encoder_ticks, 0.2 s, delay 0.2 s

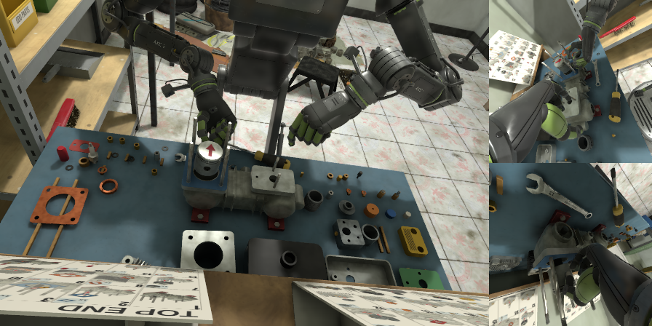R joints -9 42 -35 134 -5 -43 -96, 400 -143 141, 100 1 -2, -3 64 -76, 5, tips 17 33 106, 18 61 108, 7 44 66, -10 42 58, -22 41 52. L joints 40 40 -46 123 67 -77 -9, 371 73 182, 0 0 -100, -31 95 0, 39, tips 15 -10 124, 15 -84 125, 7 -43 74, -10 -40 66, -21 -39 60. Torso joints 459. Base. Camera 891 -154 662, -66 13 -74, -1 98 18
1943,2528,1647,3568,1993,1558,952,5,17,33,106,18,61,108,7,44,66,-10,42,58,-22,41,52,2498,2502,1521,3453,2806,1175,1951,39,15,-10,124,15,-84,125,7,-43,74,-10,-40,66,-21,-39,60,459,0,0,2048

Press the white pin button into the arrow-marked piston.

1939,2527,1647,3570,1989,1557,953,5,18,33,106,18,61,108,7,44,73,-10,40,64,-22,39,57,2498,2502,1521,3453,2805,1175,1951,39,15,-9,125,15,-84,125,7,-43,74,-10,-40,65,-21,-39,60,459,0,0,2048
